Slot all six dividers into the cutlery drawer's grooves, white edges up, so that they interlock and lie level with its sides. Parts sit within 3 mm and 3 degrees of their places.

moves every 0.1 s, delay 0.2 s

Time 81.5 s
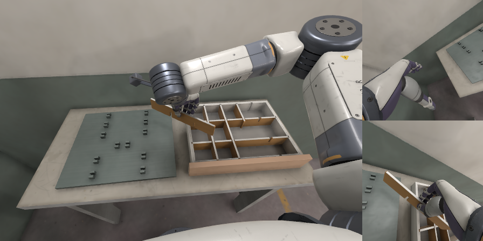C550 R505597344500600501545499589002t516537624i521555626m504553625r487550622l472552609e577532327 L359551285500600500520500402096t515512623i521394624m504394625r487393622l472396602e361559201 E489550

R573501502500523499500
R574500501500524499500
R572500501499523499500
R572500501499523500500e548510464
R571501502500523499500e545510462
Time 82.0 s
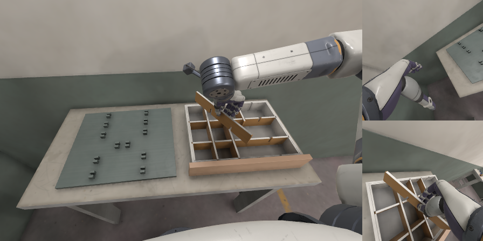C550 R544597345500600500578500562002t515537624i521555625m504553625r487550622l472552609e604533314 L359551285500600500520500402096t515512623i521394624m504394625r487393622l472396602e361559201 E489550

R569501502500522499500e539512462
R562503501500520499500e533515465
R550507501500516499500e523513473
R536511501500512499500e515511482
R519511501e506507492
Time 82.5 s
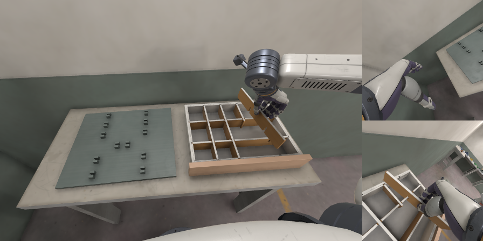C550 R576599346500600500595500531002t515537624i521555625m504553625r487550622l472552609e622539296 L359551285500600500520500402096t515512623i521394624m504394625r487393622l472396602e361559202 E489550

R507509500500502500500
R501506500
R500503500
hold
hold
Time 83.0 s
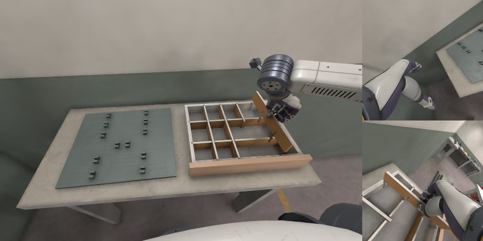C550 R582603346500600500597500526002t515537624i521555625m504553625r487550622l472552609e624541293 L359551285500600500520500402096t515512623i521394624m504394625r487393622l472396602e361559201 E489550

hold
R500502500501501499500
R500505501
R500507501501501499500
R500506500501501499500
R500504500
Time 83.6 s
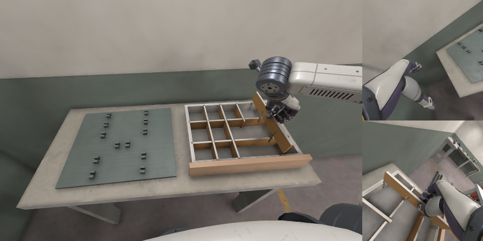C550 R582604347501600501597499525002t515537624i521555625m504553625r487550622l472552609e624542294 L359551285500600500520500402096t515512623i521394624m504394625r487393622l472396602e361559202 E489550

R500502500
R500501500
hold
hold
R500501500
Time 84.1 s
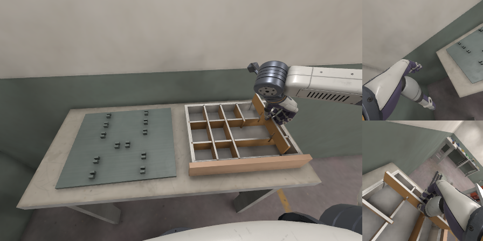C550 R582606347502600502597498524002t515537624i521555625m504553625r487550622l472552609e623542295 L359551285500600500520500402096t515512623i521394624m504394625r487393622l472396602e361559202 E489550

hold
R500500500
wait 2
R500501500
R500503500
R499505500
R499506500
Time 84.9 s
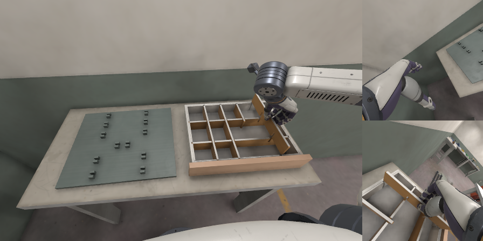C550 R582607347501600502597498524002t515537624i521555625m504553625r487550622l472552609e623542295 L359551285500600500520500402096t515512623i521394624m504394625r487393622l472396602e361559202 E489550

R500506500
R501506500
R500506500
R500506500
R500505500
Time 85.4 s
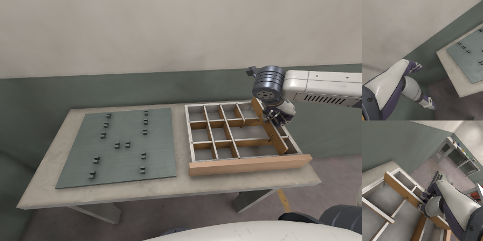C550 R582610347501600502597498524002t515537624i521555625m504553625r487550622l472552609e623543295 L359551285500600500520500402096t515512623i521394624m504394625r487393622l472396602e361559202 E489550

R500505500
R500506500
R500506500
R500506500
R500505500
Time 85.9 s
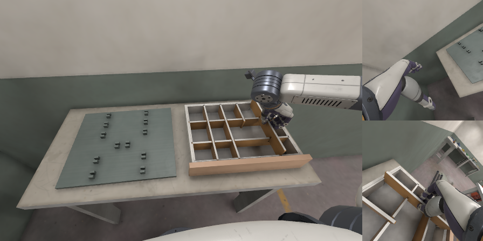C550 R582613347501600502597498524002t515537624i521555625m504553625r487550622l472552609e623544296 L359551285500600500520500402096t515512623i521394624m504394625r487393622l472396602e361559201 E489550

R500505500
R500506500
R500506500
R500506500
R500505500
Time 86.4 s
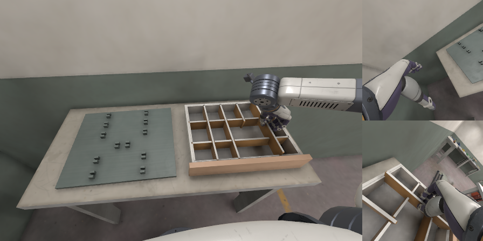C550 R582616347502600502597498524002t515537624i521555625m504553625r487550622l472552609e622545297 L359551285500600500520500402096t515512623i521394624m504394625r487393622l472396602e361559202 E489550

R500506500
R500506500
R500506500e497499503
R500505500e497499503
R500505500e497498503
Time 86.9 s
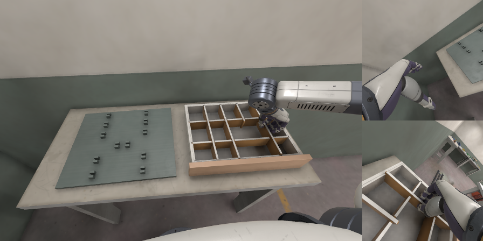C550 R582619347502600501597498524002t515537624i521555625m504553625r487550622l472552609e622545297 L359551285500600500520500402096t515512623i521394624m504394625r487393622l472396602e361558202 E489550

R500504500e498501502
hold
R500501500
hold
hold
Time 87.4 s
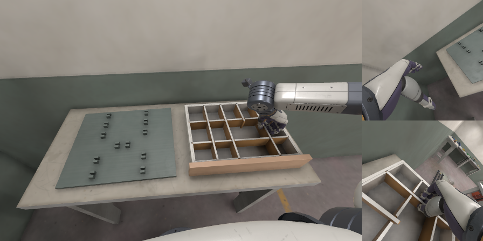C550 R582620347502600502597498524002t515537624i521555625m504553625r487550622l472552609e622545298 L359551285500600500520500402096t515512623i521394624m504394625r487393622l472396602e361559202 E489550

R500502500t500505499i500497499r500499500
R500503500t499500500i500499500m500499500r500500501
R500502500t500498500i500502500m500502500r500502500l500502500
R500499500t500496500i500504500m500505500r500505500l500505500
R500493500t500490499i500512499m500513500r500514499l500515500
R500486500t500487500i500515500m500514501r500519501l500517501
R500474500t500491500i500511500m500511501r500514500l500512501
